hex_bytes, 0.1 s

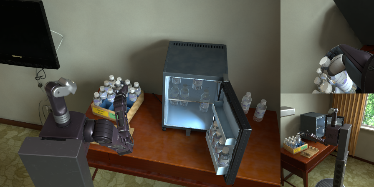R -186 1168 1431, -57 10 82, 82 -2 57, 23, tips 13 22 104, 20 59 105, 5 56 105, -9 36 47, -18 35 43. Base. Camera 1425, -2 66 75, 100 3 0

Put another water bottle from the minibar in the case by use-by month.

7E58007FC800800800E41800800800800800800800800800800800800800800800800800800
